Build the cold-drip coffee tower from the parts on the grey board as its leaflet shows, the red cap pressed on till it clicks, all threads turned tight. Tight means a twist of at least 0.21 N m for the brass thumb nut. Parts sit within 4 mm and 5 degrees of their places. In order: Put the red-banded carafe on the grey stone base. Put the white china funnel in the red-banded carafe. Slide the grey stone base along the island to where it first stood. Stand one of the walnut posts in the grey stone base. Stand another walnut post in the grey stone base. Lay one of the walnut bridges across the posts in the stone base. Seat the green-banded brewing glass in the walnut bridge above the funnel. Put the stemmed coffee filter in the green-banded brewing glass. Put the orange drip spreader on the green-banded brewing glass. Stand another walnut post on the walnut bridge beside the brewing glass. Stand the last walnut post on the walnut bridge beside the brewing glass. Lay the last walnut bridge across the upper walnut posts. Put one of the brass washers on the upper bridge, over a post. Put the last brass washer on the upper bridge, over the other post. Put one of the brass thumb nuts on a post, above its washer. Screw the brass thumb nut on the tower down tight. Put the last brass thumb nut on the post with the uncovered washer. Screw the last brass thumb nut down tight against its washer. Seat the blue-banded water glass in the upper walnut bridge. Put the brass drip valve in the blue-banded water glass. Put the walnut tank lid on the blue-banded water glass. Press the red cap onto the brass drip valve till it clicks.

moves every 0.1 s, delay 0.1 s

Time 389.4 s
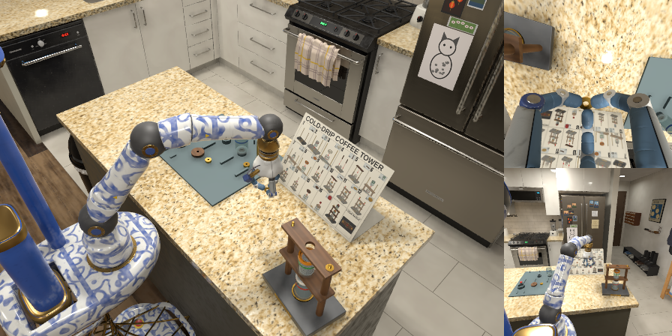C543 R505730474499600500474500597015t500482632i512506632m486507633e427663455

B500476500
B500483500
B500490500
hold
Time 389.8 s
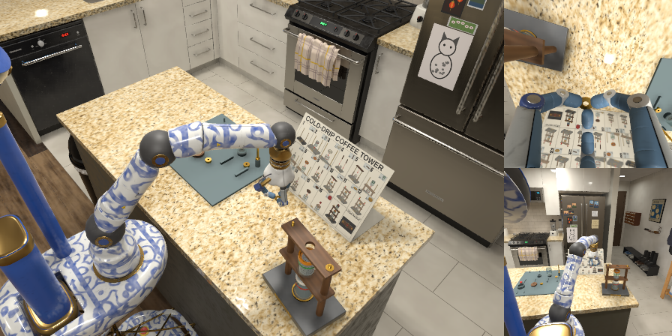C543 R513730465499600500474500597015t500482632i512506632m486507633e434663447

hold
hold
hold
hold
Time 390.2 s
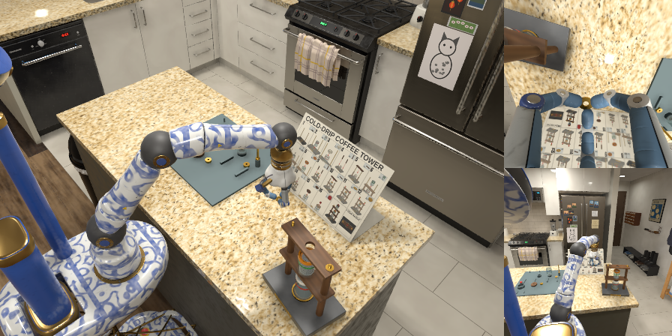C543 R514730464499600500474500597015t500482632i512506632m486507633e435663446

hold
R501494494500501500500
R503487486500503500500
R505479476500506500500
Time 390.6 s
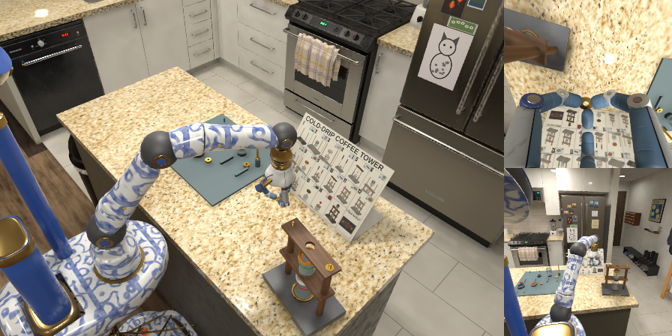C543 R514729463499600500475500597015t500482632i512506632m486507633e435663446

R507474469500509500500
R509469463500512500500
R510468458500513500500
R511475458500511500500
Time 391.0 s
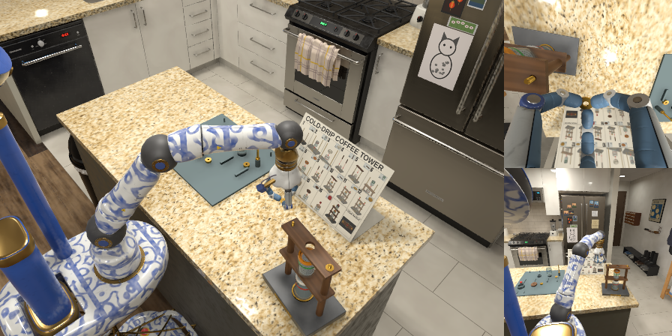C543 R516718451500600500487500599015t500482632i512506632m486507633e436664442

R510484462500508500500
R509494471500505500500
R506499480
R503501490
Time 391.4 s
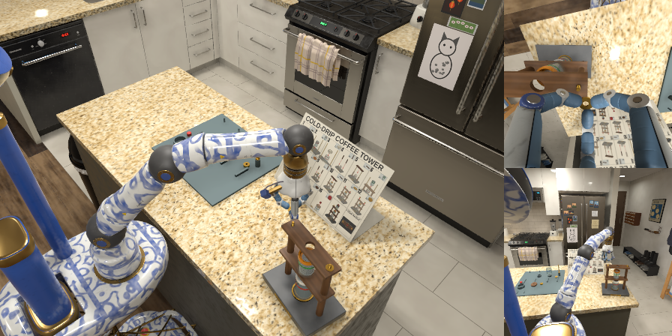C543 R520711436500600501500499600015t500482632i512506632m486507633e441668437

hold
hold
hold
R500499500
hold
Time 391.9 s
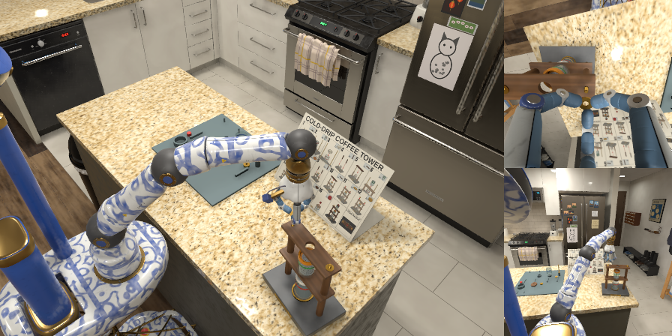C543 R521711433500600501500499600015t500482632i512506632m486507633e442669436

hold
R500500500500501500500
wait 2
R500508500
R499515500
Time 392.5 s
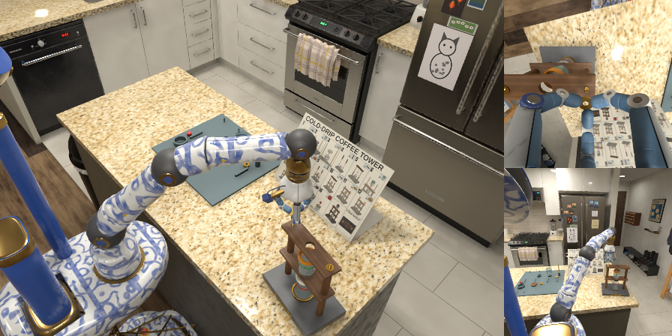C543 R521711433500600501501499600015t500482632i512506632m486507633e442669436

R499518500
R499515500
R500509500
R500503500
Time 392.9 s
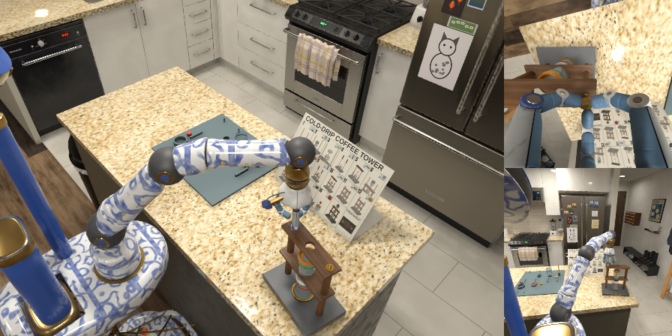C543 R521718433500600501501499600015t500482632i512506632m486507633e441667436

hold
hold
hold
R500502500
R500504500
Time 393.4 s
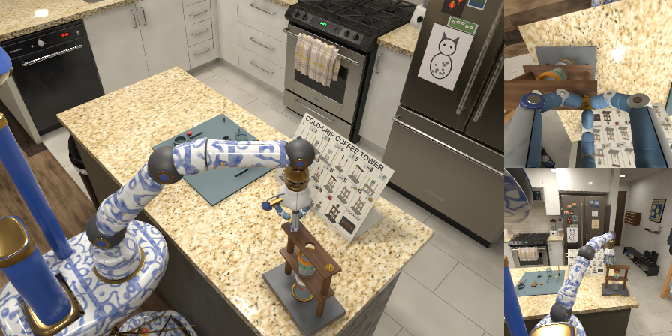C543 R521719433500600501501499600015t500482632i512506632m486507633e441667436

R500505500499500500500
R500505500
R500499500500500500500
Rt500504499i496498498
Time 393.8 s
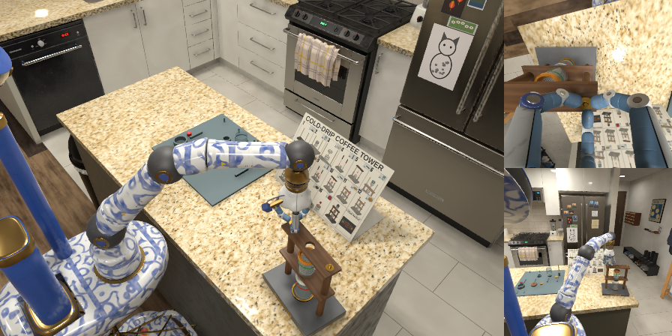C543 R521721433500600500501500600015t500482632i512506632m487507632e440667436

hold
hold
hold
hold
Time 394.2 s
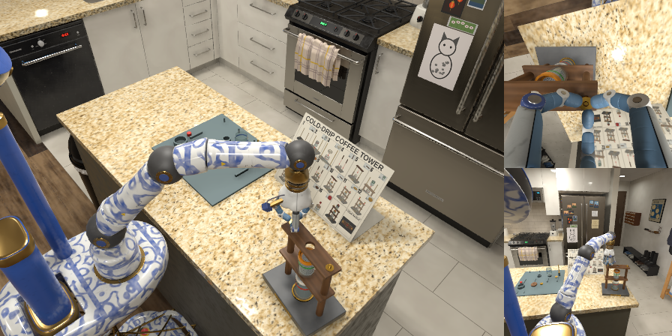C543 R521720433500600500501500600015t500482633i512506632m487507632e440667436

hold
R499500500
R499501499
hold
R500501499
hold
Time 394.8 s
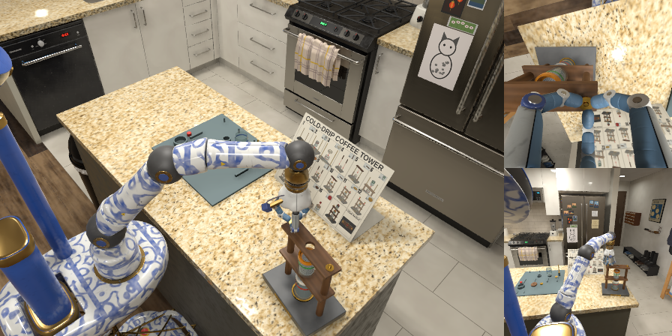C543 R521720433500600500501500600015t500482633i512506633m487508632e440667436

R501500500
hold
R500501501
hold
R499500501t500504497
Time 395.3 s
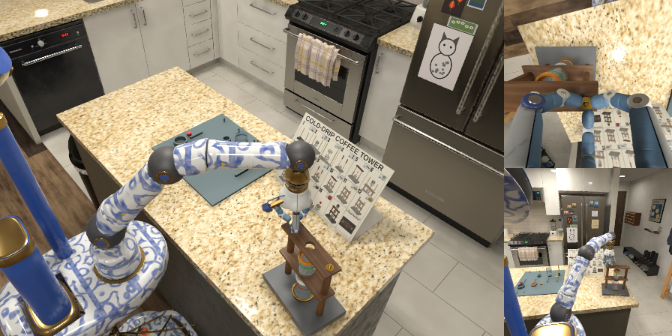C543 R521720433500600500501500600015t500482633i512506633m487508632e441667436

R498500501
R498501500
R498501499
R499501498
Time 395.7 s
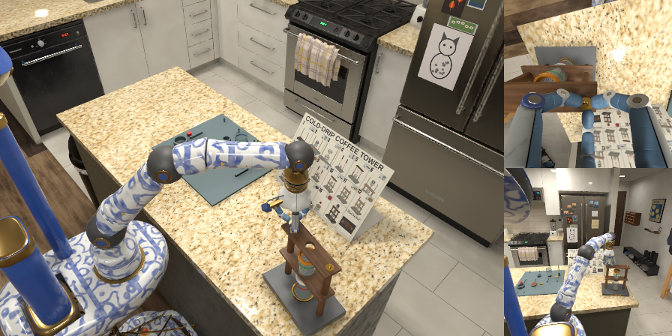C543 R521720433500600500501500600015t500482633i512506633m487508632e440667436

R500500498
R501500498
R501501499
R502501500
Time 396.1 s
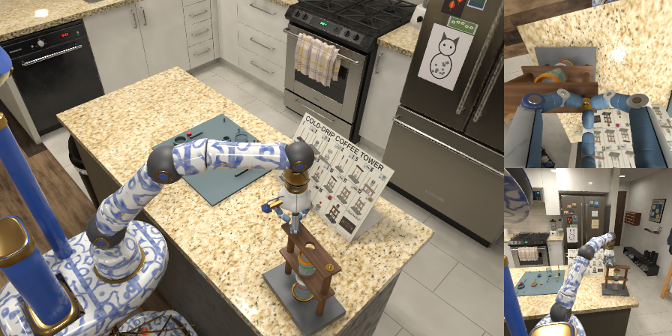C543 R521721433500600500501500600015t500483633i512506633m487508632e440667436

R502501501
R501500502
R499500502
R498501502
